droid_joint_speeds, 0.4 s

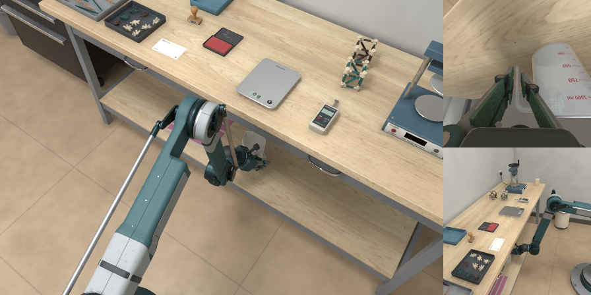R joints 78 79 165 -29 58 -131, 108 -994 318, -29 -61 -74, 88 -47 4, 19. Torso joints 7. Camera -331 -18 1965, 33 -47 -82, -82 -58 0

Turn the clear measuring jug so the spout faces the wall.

[0.00, 0.00, 0.00, 0.00, 0.00, 0.00, 1.00, 0.000]
